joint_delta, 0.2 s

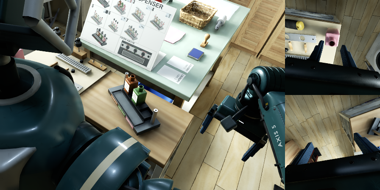R joints 109 76 -86 117 -75 107 -136, 358 -341 1080, 0 0 -100, 1 100 0, 110. L joints 76 97 -81 90 92 -84 -6, 327 594 935, 1 0 -100, -1 100 0, 46. Torso joints 388. Base. Camera -88 -310 1536, 64 34 -69, 59 -79 16

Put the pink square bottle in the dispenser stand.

L493500493502501514501488 B500500500
